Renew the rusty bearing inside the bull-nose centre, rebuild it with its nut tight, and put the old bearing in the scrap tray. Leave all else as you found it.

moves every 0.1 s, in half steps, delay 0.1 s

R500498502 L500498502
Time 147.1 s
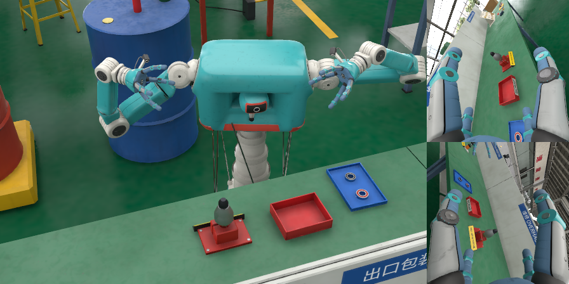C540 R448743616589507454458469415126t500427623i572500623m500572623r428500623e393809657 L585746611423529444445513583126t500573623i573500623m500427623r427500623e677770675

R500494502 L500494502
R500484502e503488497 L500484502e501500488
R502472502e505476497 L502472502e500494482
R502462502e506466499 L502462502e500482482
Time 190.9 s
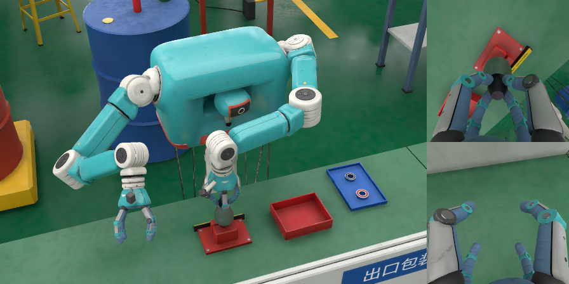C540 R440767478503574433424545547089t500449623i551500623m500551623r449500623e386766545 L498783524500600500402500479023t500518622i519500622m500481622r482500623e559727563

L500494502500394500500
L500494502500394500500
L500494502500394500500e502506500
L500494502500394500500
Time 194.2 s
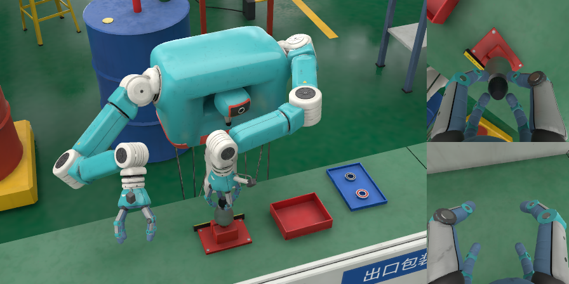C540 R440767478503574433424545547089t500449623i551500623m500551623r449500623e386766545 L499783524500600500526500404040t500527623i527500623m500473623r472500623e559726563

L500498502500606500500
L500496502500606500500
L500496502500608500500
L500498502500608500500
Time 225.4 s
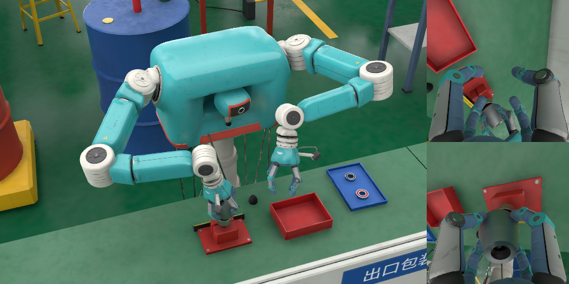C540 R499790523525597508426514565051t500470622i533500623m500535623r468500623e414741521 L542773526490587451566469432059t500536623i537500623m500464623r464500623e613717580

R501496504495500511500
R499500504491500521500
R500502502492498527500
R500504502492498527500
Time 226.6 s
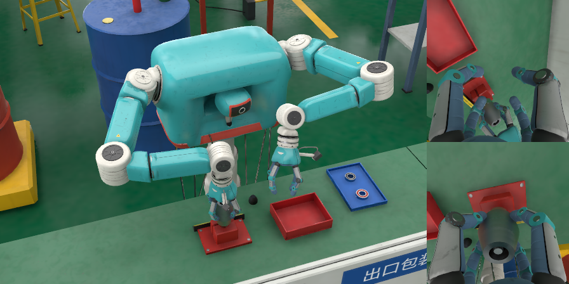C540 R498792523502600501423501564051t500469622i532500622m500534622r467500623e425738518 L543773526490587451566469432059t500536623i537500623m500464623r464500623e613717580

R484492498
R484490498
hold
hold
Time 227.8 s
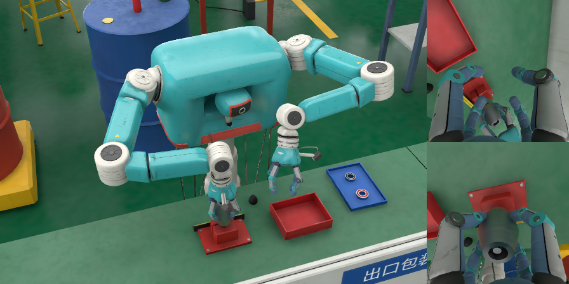C540 R498792523503600501424501565051t500469622i532500622m500534623r467500623e424738519 L543773526490587451566469432059t500536623i537500623m500464623r464500623e613717580

R484484498
R484486498
hold
hold
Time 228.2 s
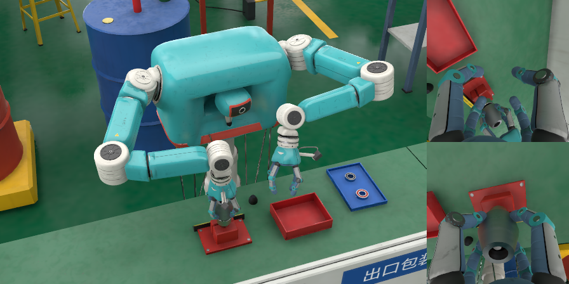C540 R498791523503600501424502564051t500469622i532500622m500534623r467500623e424737518 L542773526490587451566469432059t500536623i537500623m500464623r464500623e613717580

hold
R491494502500500502500 L499494504503498507500t500508500i508500500m500492500r492500500
R499492504499500504500 L505492507505498513500
R501482504 L512488511508496520500
R501468504498500502500 L517486514510494529500i503500500
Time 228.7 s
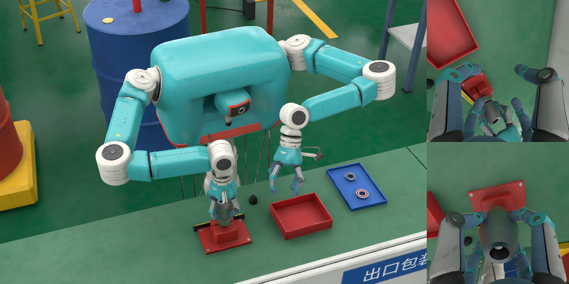C540 R498791523501600501424500564051t500469622i532500622m500534623r467500623e426737518 L543773526485587454569476432071t500543623i542500623m500458623r458500623e615717582

R501452504498500502500 L521486515513494534500
R502440502 L523486516513494534500
R500434500 L523486516513494534500
R502432500500500498500 L523486516513492534500
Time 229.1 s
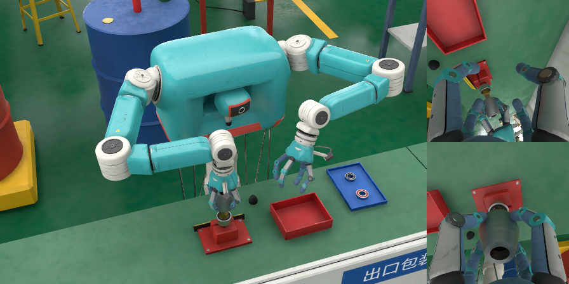C540 R499781523500600500424500564051t500470622i532500622m500535623r467500623e427732518 L547770529466585461575500434075t500544623i544500623m500456623r456500623e624721590

R513444505504502493500 L523486516513492534500
R523462509507504485500 L523488517513494534500
R534478512513506478500 L521488515515494534500
R544486514516508473500 L521486515515494534500
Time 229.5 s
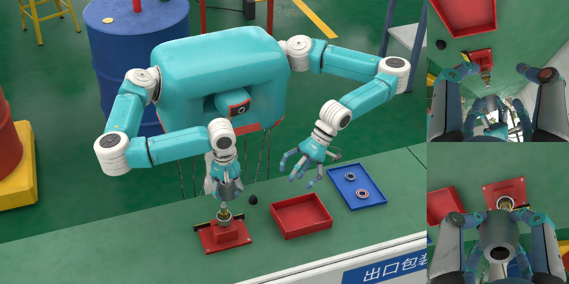C540 R503771524508600504425504566051t500470622i532500622m500535623r467500623e427728518 L552768533446578467575527440075t500544623i544500623m500456623r456500623e632726600

R548490515517508469500 L521486515512494536500
R548490515515508469500 L523488517512492536500
R548490515515508469500 L521488517513492534500
R546490515515508469500 L521488515513494534500
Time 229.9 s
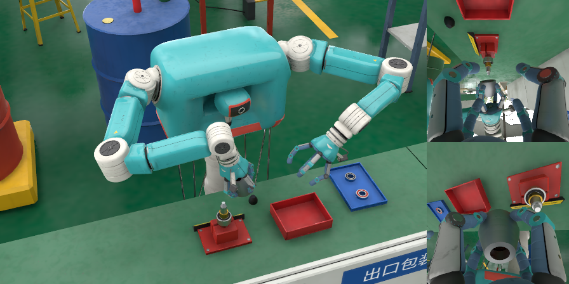C540 R514770527531594515431512571051t500470622i532500622m500535623r467500623e427734518 L557765536429564471568552448075t500544623i544500623m500456623r456500623e637732609

R545492517515506469500 L521488515513494534500
R547492517515506469500 L521488517513494534500
R547490517517508469500i455501470m500453469r545501469 L521488517512494536500
R545490517517508469500 L521488517512494536500
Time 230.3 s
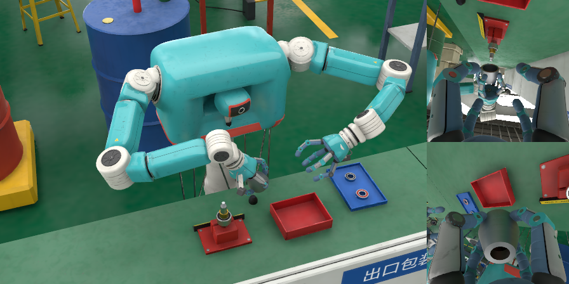C540 R525769530553582523439519577051t500470622i532500622m500535623r468500623e427742519 L561763538416547473554573458075t500544623i544500623m500456623r456500623e639739616

R547492517515508469500 L521488517515492534500
R548492515515508469500 L521488517515492534500
R547490517517508469500 L521488517513494534500
R547492517517508469500 L521488517513494534500
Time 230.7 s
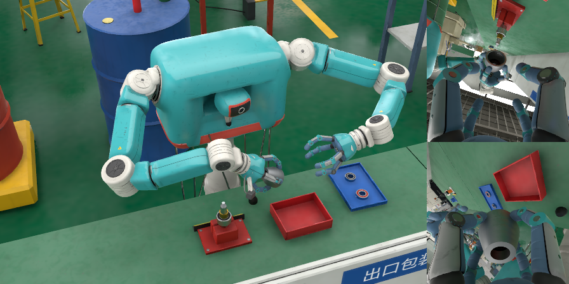C540 R536768533572563528449522583051t500470622i532500622m500535623r468500623e428752521 L566760542408527472535589470075t500544623i544500623m500456623r456500623e640746624

R545492517515508469500 L519488517511494533500
R545492517515506469500 L517490516511494531500
R547492517515506469500 L511492513509496523500
R547492517515508469500i455501470m501453469r545501470 L506492508505498515500
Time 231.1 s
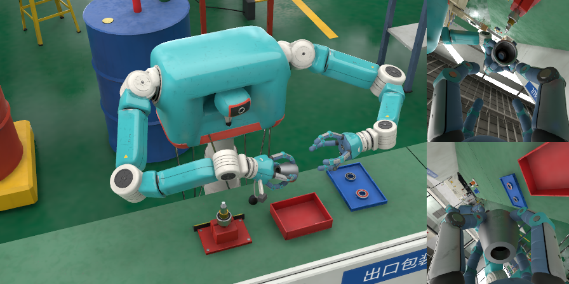C540 R547767536586540530459523588051t500470622i533500622m500535623r468500623e432764526 L570758545405507470514597480075t500544623i544500623m500456623r456500623e640752630

R544492516515508471500 L503494505
R540492513514508474500
R532492511511506480500
R521494509507502487500
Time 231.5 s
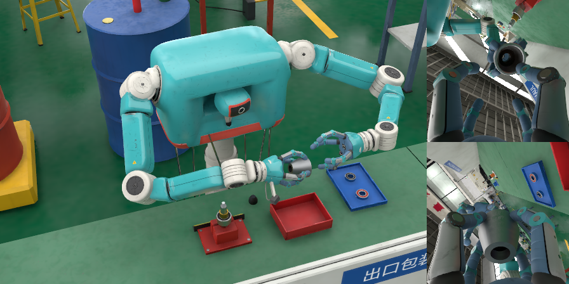C540 R557765538594518528469521593051t500470622i533500622m500535623r468500623e438775532 L571757545405503469509598481075t500544623i544500623m500456623r456500623e639754632

Ri455501470m501453470r545501470
Ri455501470m501453470r545501470
Ri455501470m501453470r545501470
Ri455501470m501453469r545501470
Ri455502470m501453469r545502470 L496498501
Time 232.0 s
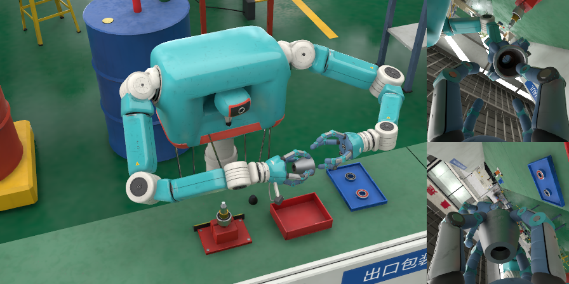C540 R559765538595514528470520593051t500470622i533500622m500535623r468500623e440778535 L571757545405503469509598481075t500544623i544500623m500456623r456500623e639754632

Ri455502470m501453470r545502470 L485494501
Rt500532483i455502470m501453470r545502470 L473492500
Ri455502470m501453470r545502470 L466490498
Ri455502470m501453469r545502470 L464490496
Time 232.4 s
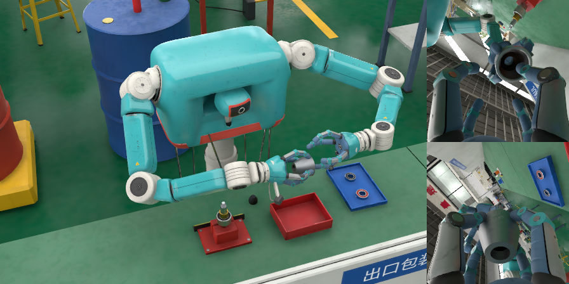C540 R559765539595514528470520593051t500470622i533500622m500535623r468500623e440778535 L567757545405503469509598481075t500544623i544500623m500456623r456500623e639754631

Ri455502470m501453469r545502470 L466490494
Ri455502470m501453469r545502470 L470492495
Ri455502470m502453469r545502470 L474494496
Ri455502470m502453469r545502470 L478494497
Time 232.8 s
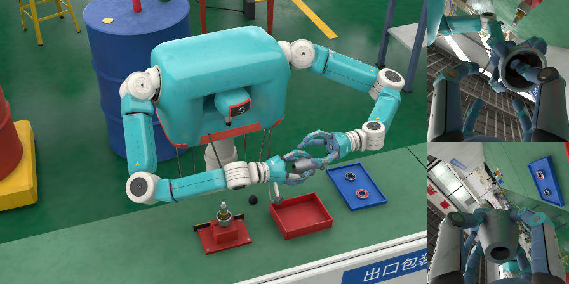C540 R559765538595514528470520593051t500470622i533500622m500535623r468500623e440778534 L560755543405503469509598481075t500544623i544500623m500456623r456500623e638755627

Ri455502470m502453469r545502470 L482494496
Ri455502470m502453469r545502470 L484494496
Ri455502470m502453469r545502470 L484494496
Ri455502470m502453469r545502470 L486496499
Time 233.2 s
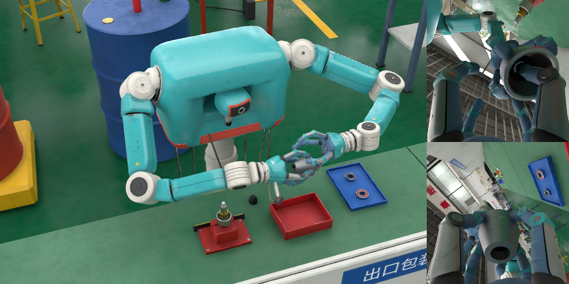C540 R559765538595514528470520593051t500470622i533500622m500535623r468500623e440778534 L556755542405503469509598481075t500544623i544500623m500456623r456500623e638755624

Ri455502470m502453469r545502470 L492496500
Ri455502470m502453469r545502470
Ri455502470m502453470r545502471
Ri455502470m502453470r545502471 L497498503
Ri455502470m502453470r545502471
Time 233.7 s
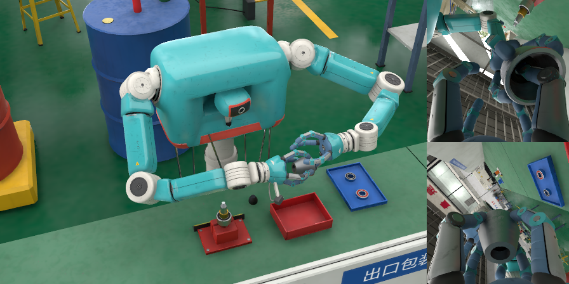C540 R559765538595514528470520593051t500470622i533500622m500535623r468500623e440778534 L555754542405503469509598481075t500544623i544500623m500456623r456500623e637755623

Ri455502470m502453469r545502471
Ri455502470m502453469r545502471 L500494502
Ri455502470m502453469r545502471 L501490504
Ri455502470m502453469r545502471 L501486504
Ri455502470m502453469r545502471 L501486506
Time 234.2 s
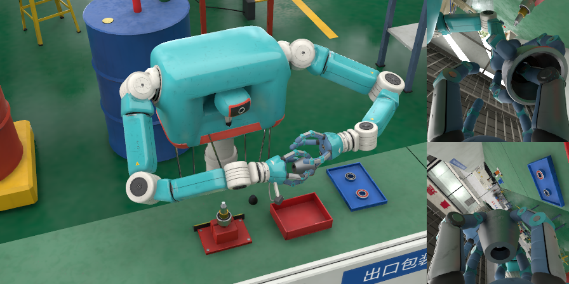C540 R559765538595514528470520593051t500470622i533500622m500535623r468500623e440778534 L555754542405503469509598481075t500544623i544500623m500456623r456500623e638754623

Ri455502470m502453469r545502471 L501486506
R500496502i455502469m502453469r545502471 L501486504t500498500
Ri454502469m502453469r545502471 L503490505
Ri454502469m502453469r545503471 L505492505t500495500
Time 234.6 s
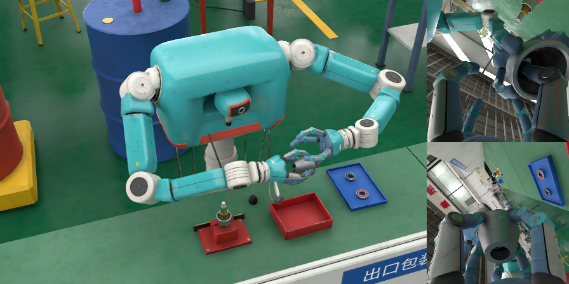C540 R559765539595514528470520593051t500470622i532500622m500535623r468500623e440777534 L555752542405503469509598481079t500548623i544500623m500456623r456500623e638753624

Ri455502469m502453469r545503471 L507494506t500493500
Rt500531483i455502469m502453469r545503471 L507496504t500492500
Ri454502469m502453469r545503471 L509496504t500491500
Ri454502469m502453469r545503471 L509496504t500491499
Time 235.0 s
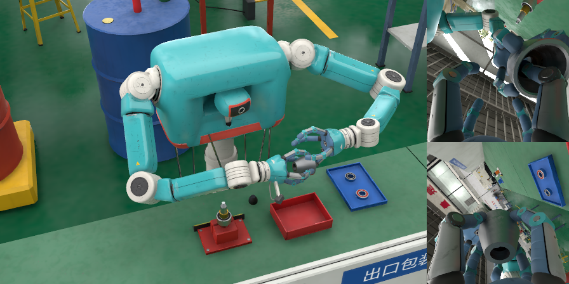C540 R560765539595514528470520593051t500470622i532500622m500535623r468500623e440777534 L556751543405503469509598481079t500548623i544500623m500456623r456500623e638753625

Ri454502469m502453469r545503471 Lt500490499
Ri454502469m502453469r545503471
Ri454503469m502453469r545503471 Lt500490499
Ri454503469m502453469r545503471 Lt500490498
Ri454503469m502453469r545503471 L503496503t500489498
Ri454503469m502453469r545503471 L498502500
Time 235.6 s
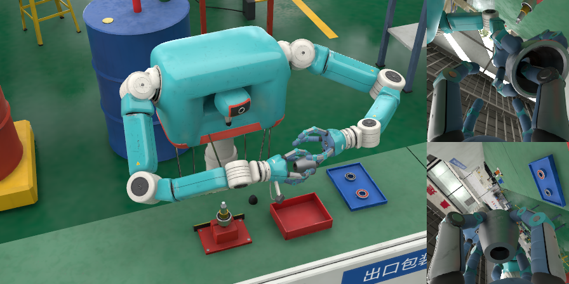C540 R560765539595514528470520593051t500470622i532500622m500535623r467500623e441777534 L557752543405502469509598481077t500547624i544500623m500456623r456500623e638753625

Rt500531484i454503469m502453469r545503471 L491508496t500489498
Ri455503469m502453469r545503471 L489506493
Ri455503469m502453469r545503471 L491502494
Ri455503469m502453469r545503471 L495496493t500495499
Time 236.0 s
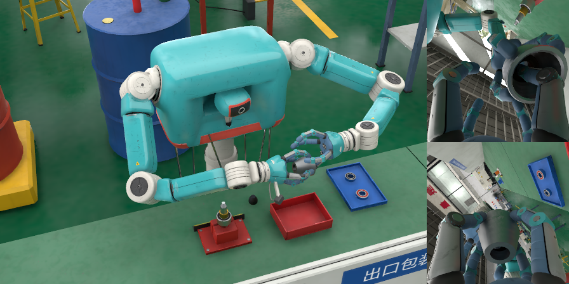C540 R559765538595514528470520593051t500470622i532500622m500535623r468500623e440777534 L555754542405503469509598481071t500541622i544500623m500456623r456500623e638754623

Ri455503469m502453469r544503471 L500490492t500497500
Ri455503469m502453469r544503471 L505488489500498500500t500498500
R501498506500500500500i455503469m502453469r544503471 L509488488t500498500
Ri455503469m502453469r544503471 L510488490t500498500
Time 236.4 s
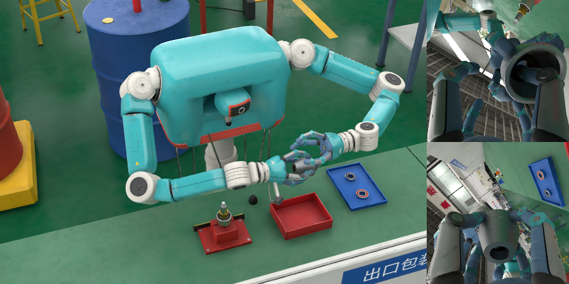C540 R559765538595514527470520593051t500469622i532500622m500534623r468500623e440777534 L555753540405503469509598482071t500541623i544500623m500456623r456500623e637754622

Ri455503469m502453469r544503471 L512488491t500498500
Ri455503469m502454469r544503471 L514490493
Rt500532483i455503469m502454469r544503472 L513494495t500497500
Ri455503469m502454470r544503472 L515496495
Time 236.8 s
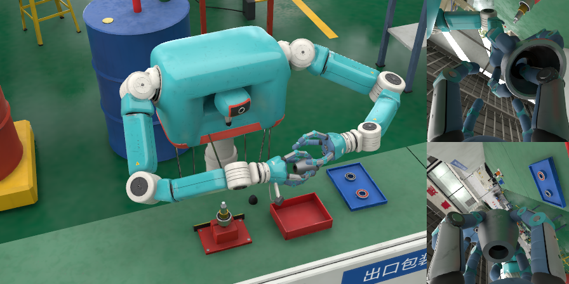C540 R560765537595514527470520593051t500468622i532500622m500533622r467500623e440777534 L556752539405503470508598483074t500544623i544500623m500456623r456500623e637753621

Ri455503469m502454470r544503472 L517494496
Ri455503469m502454470r544503472
Ri455503469m503454470r544503472
Ri455502469m503454470r544503472
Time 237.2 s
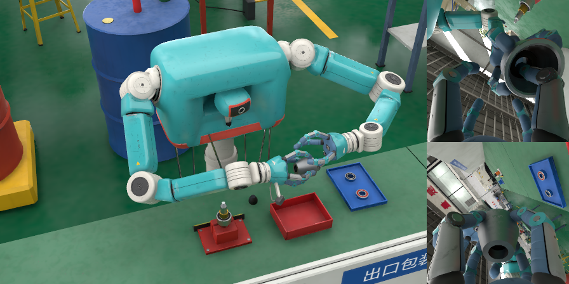C540 R560765537595514527470520593051t500468622i532500622m500533622r467500623e441777534 L557752540405502470508598483075t500544624i544500623m500456623r456500623e637754622

Ri455502469m503454470r544503472
Ri455502469m503454470r544503472 Lt500496499
Ri455502469m503454470r544503472 L513496495
Ri455502469m503454470r544503472 L517496496
Ri455502469m503454470r544503472 L519496496t500497498
Ri455502469m503454470r544503472 L520496494
Ri455502469m503454470r544502472
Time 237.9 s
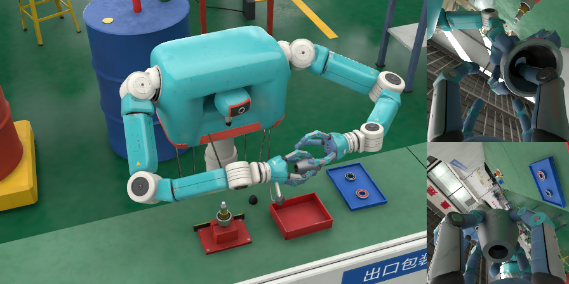C540 R560765538595514527470520593051t500468622i532500622m500533622r467500623e441777534 L558753540404502470507598483075t500544623i544500623m500456623r456500623e637754622

Ri455502469m503454470r544502472 L515494495
Ri455502469m503454470r544502472 L515494495t500496499
Ri455502469m503454470r544502472
Rt500533482i455502469m503454470r544502472
Ri455502469m503454470r544502472 L517496496
Ri455502469m503454470r544502472 L521496497
Ri455502469m503454470r544502472 L523496497t500495499
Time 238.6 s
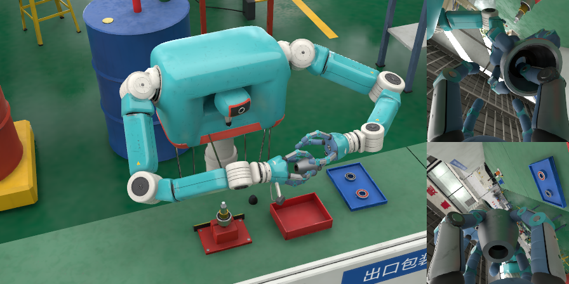C540 R560765538595514527470520593051t500468622i532500622m500533622r467500623e441777534 L559752540404501471507598483075t500545623i544500623m500456623r456500623e637754623

Ri455502469m503454470r544502472 L521496497
Rt500534481i455500470m500454471r545500469 L520496494
hold
hold
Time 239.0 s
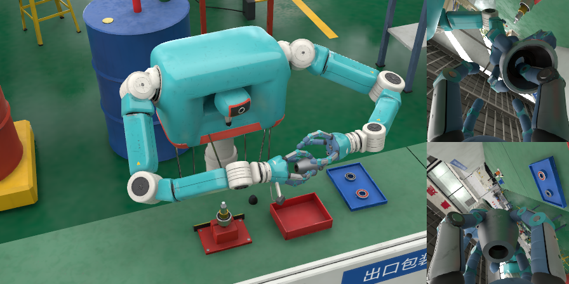C540 R560765538595514527470520593051t500468622i532500622m500533622r467500623e441777534 L560753540404501471507598483075t500544623i544500623m500456623r456500623e638754623

L507496497
L498496502
L494500507
L493504511
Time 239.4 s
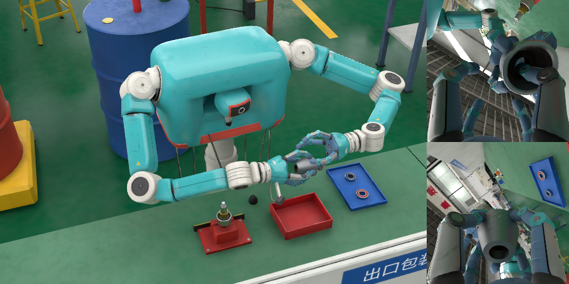C540 R560765538595514527470520593051t500469622i532500622m500534622r467500623e441777534 L559753541405502470507598483075t500544623i544500623m500456623r456500623e638754624

L492502506
L491500502t500497500
L494496499t500498500
L497494497
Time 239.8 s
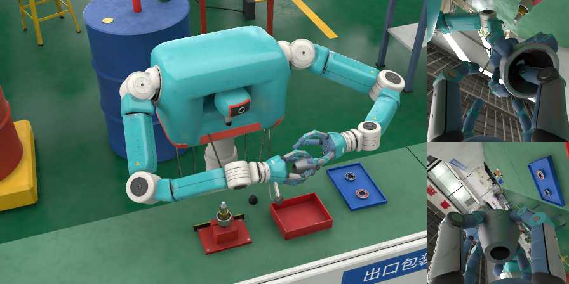C540 R559765538595514528470520593051t500470622i533500622m500534623r468500623e440778534 L557754542405503469509598482073t500542622i544500623m500456623r456500623e638754624

L501492494t500499500
L504490491
L510488490t500499501
L514488491
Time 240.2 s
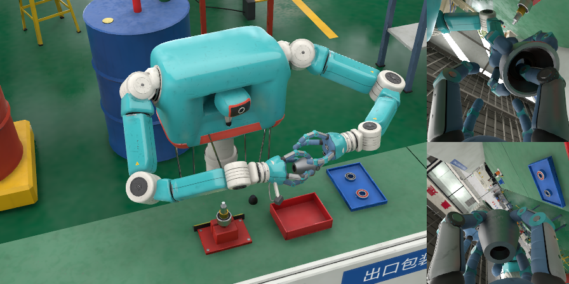C540 R559765538595514527471520593051t500469622i533500622m500534623r468500623e440777534 L557753540405503469509598482074t500543623i544500623m500456623r456500623e638754623

L518492494t500498500
L519494496
R495500511 L521496497t500496499
L523496497
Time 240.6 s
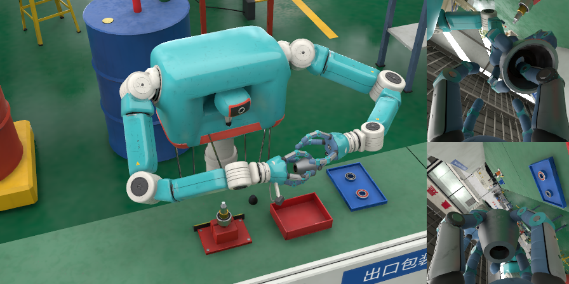C540 R560765537595514527471520593051t500469622i533500622m500534623r468500623e441777534 L559753540405503470508598483076t500545624i544500623m500456623r456500623e638753623

L523496497
L523496497
L521496497t500496499
L521496497
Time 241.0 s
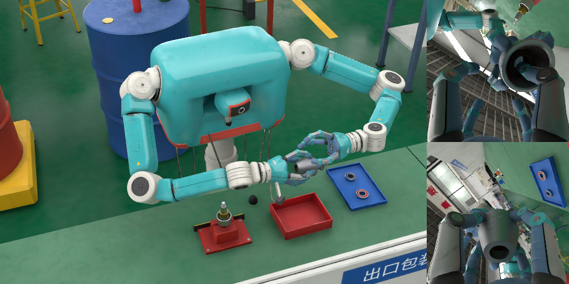C540 R560765538595514527470520593051t500469622i533500622m500534623r468500623e441777534 L561753541404502471507598483076t500545624i544500623m500456623r456500623e638754624

hold
Lt500495498
hold
hold
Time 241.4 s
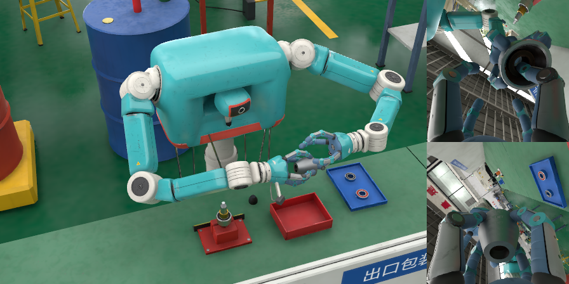C540 R560765538595514527471520593051t500469622i533500622m500534623r468500623e441777534 L562753541404502470507598483075t500545624i544500623m500456623r456500623e638754624

L504496499
L498498502
L492502506t500495499
L491504510
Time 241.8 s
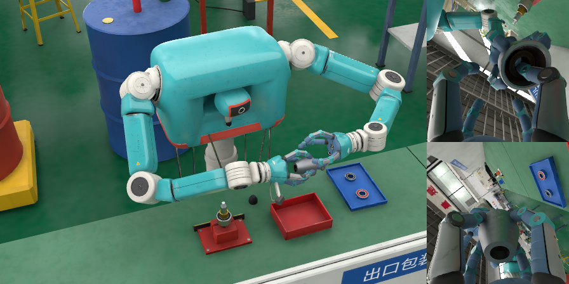C540 R560765538595514527470520593051t500469622i532500622m500534623r468500623e441777534 L561753541405502470508598483075t500544623i544500623m500456623r456500623e638754625

L490502508
L487498503
L488494499
L492494498t500498501
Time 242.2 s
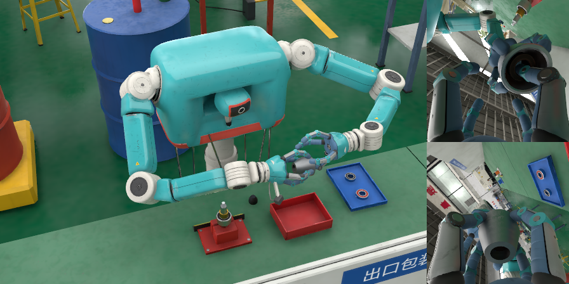C540 R559765539595514528470520593051t500470622i533500622m500534623r468500623e440778534 L559754542405503468509598482073t500542622i544500623m500456623r456500623e638754625

L497492495t500499501
L502490490
L505488487
L507488485t500499500
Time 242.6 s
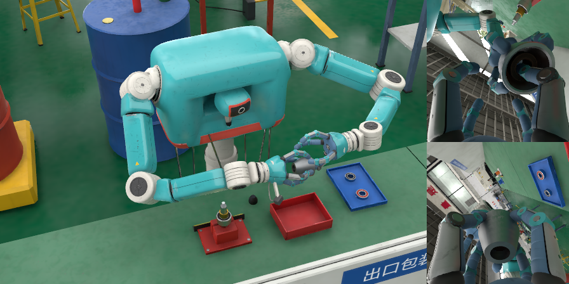C540 R559765538595514527471520593051t500469622i533500622m500534623r468500623e440778534 L558754541405503469510598482074t500543623i544500623m500456623r456500623e638753624

L509490488
L512492492
L515494495
L517494498t500497500
